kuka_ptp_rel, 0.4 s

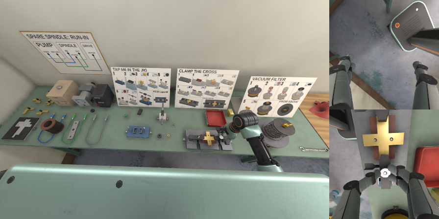R joints -12 32 116 32 -101 14, 354 -349 936, 0 0 -100, 100 0 0, 15, tips 0 -16 145, 12 16 146, -12 16 146. L joints -58 32 123 18 -62 69, 108 330 832, 0 0 -100, -64 -77 0, 126, tips 0 75 145, 12 -74 147, -12 -74 147. Torso joints 861. Base. Camera 120 2 1609, 54 2 -84, 3 -100 0

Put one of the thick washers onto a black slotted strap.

R: PTP_REL {A1 -0.02, A2 -0.24, A3 -0.25, A4 -0.26, A5 0.18, A6 -0.23}
R: GRIP(0.5)
